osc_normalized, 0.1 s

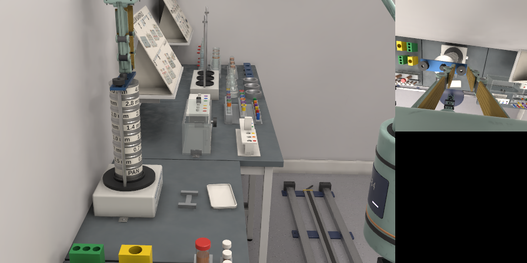R 837 -95 402, 0 0 -100, -2 -100 0, 40. Camera 594 1161 703, 3 -93 -37, -100 -4 0

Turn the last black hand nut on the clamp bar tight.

[0.000, 0.000, 0.000, 0.000, 0.000, 0.249, 0.55]
